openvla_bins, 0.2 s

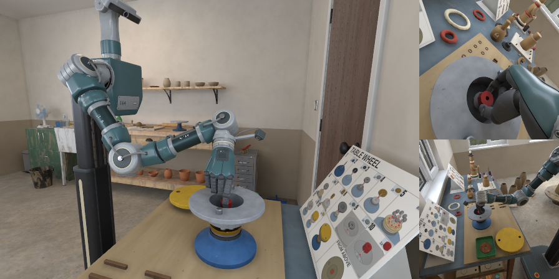R 44 163 558, -1 99 17, -17 16 -97, 14, tips 15 27 124, 15 67 125, 7 45 63, -10 42 56, -22 41 51. Base. Camera 400, 1 -99 -17

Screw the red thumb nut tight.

128 128 128 127 201 139 0 128 128 128 128 128 128 128 128 128 128 128 128 128 128 128 128 128 128
